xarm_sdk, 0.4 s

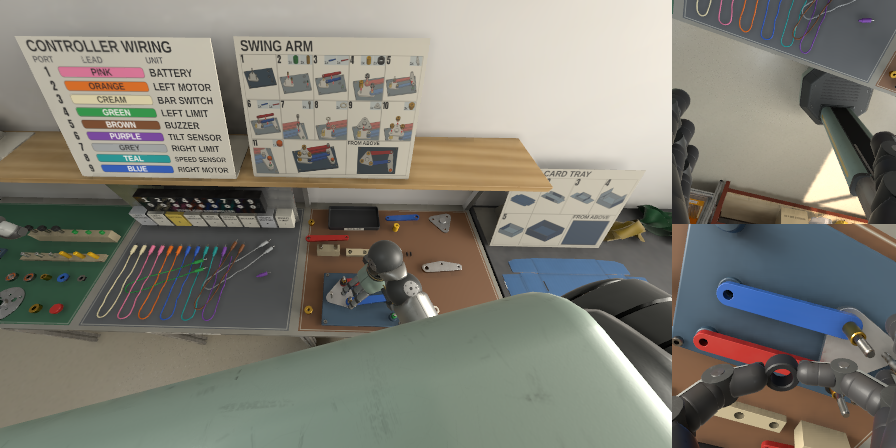R 318 -168 888, 4 1 -100, -24 97 0, 18, tips 0 -20 128, 23 78 145, 0 16 130, -23 78 145. L 361 429 1342, 0 0 -100, 0 -100 0, 126, tips 0 76 145, 23 -74 147, 0 -74 147, -23 -74 147. Base. Head -13 56. Camera 121 -15 1578, 55 -13 -83, -22 -97 0
right.set_servo_cartesian([318.3, -168.2, 888.2, 179.9, 2.2, -166.3])
right.set_gripper_position(122)
right.move_thumb(0.0, -20.1, 128.4)
right.move_index(23.0, 78.2, 144.7)
right.move_middle(0.0, 15.7, 129.9)
right.move_ring(-23.0, 78.3, 144.9)
left.set_servo_cartesian([360.9, 428.6, 1342.2, 179.9, 0.2, 0.0])
left.set_gripper_position(850)
left.move_thumb(0.0, 75.7, 144.9)
left.move_index(23.0, -74.0, 146.6)
left.move_middle(0.0, -74.0, 146.5)
left.move_ring(-23.0, -74.0, 146.5)
base.move(0.0, 0.0, 0.0)
head.move(-13.0, 55.9)

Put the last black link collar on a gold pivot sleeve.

right.set_servo_cartesian([304.4, -102.4, 887.4, 180.1, 0.3, -154.7])
right.set_gripper_position(21)
right.move_thumb(0.0, -12.0, 124.5)
right.move_index(23.0, 78.4, 144.4)
right.move_middle(0.0, 2.1, 122.9)
right.move_ring(-23.0, 78.3, 145.0)
left.set_servo_cartesian([360.7, 429.0, 1342.3, 180.0, 0.1, 0.0])
head.move(-12.9, 55.9)
